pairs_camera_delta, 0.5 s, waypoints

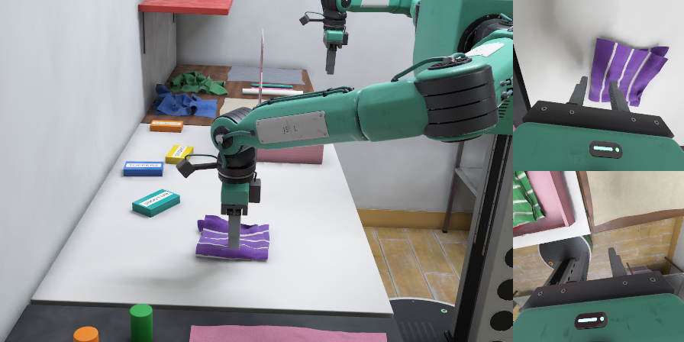R 228 -317 1806, -5 92 38, 2 -38 93, 36. L -41 120 1087, -4 91 42, 0 -42 91, 40. Base. Camera 570, 4 -93 -38

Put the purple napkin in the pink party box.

R: position x=+0 y=+0 z=+0 | L: position x=-4 y=+31 z=+12 rotation rx=+0.0 ry=-0.1 rz=+0.1 | base forward=+0 left=+0 turn_left=+0.0
